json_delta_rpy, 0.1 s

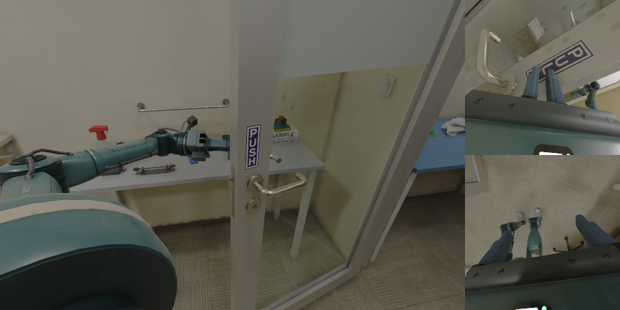R 370 -271 1095, 0 0 -100, 0 -100 0, 110. L 483 463 1124, 65 -76 0, -53 -46 71, 14. Base. Head 46 30. Camera 92 66 1413, 61 62 -50, 72 -70 0

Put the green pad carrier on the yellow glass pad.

{"left": {"position": {"x": -6.1, "y": -21.0, "z": -0.1}, "rotation": {"roll": -0.1, "pitch": 0.1, "yaw": -1.0}, "grip": 0.13}, "base": {"forward": -0.2, "left": -0.4, "turn_left": 0.0}}
